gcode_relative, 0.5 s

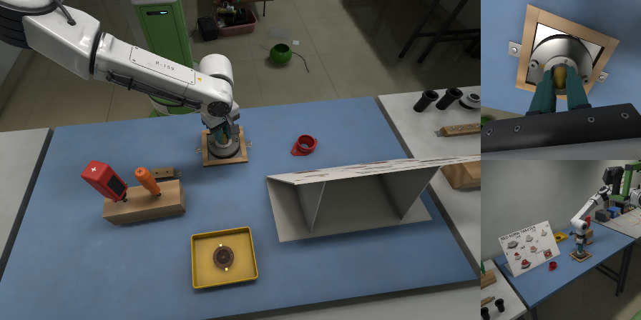R 673 228 56, 0 0 -100, 50 -87 0, 20. Base. Camera 1116 232 638, -52 6 -85, 12 99 -1

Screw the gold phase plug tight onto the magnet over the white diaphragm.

G91 G1 X-0.3 Y0.3 Z-0.2 A0.0 B0.0 C-58.9 S0.0
